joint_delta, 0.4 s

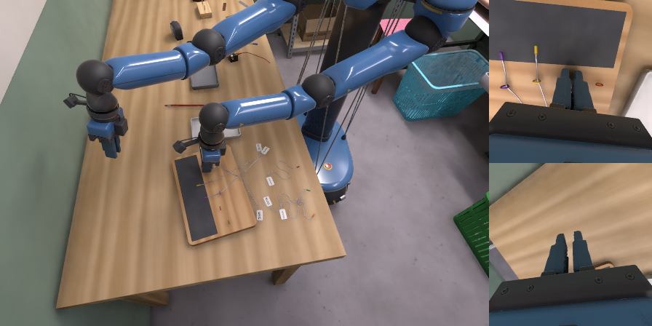R joints 16 83 28 0 -94 -129, 788 -419 143, 26 -8 -96, -89 -40 -21, 14. L joints -36 71 32 3 -92 167, 656 -213 30, 14 -16 -98, -76 -65 0, 8. Torso joints 407. Camera 976 100 739, -47 -25 -85, -48 88 0

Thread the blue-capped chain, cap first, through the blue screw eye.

R500501499500501500500 L500502495500503500492
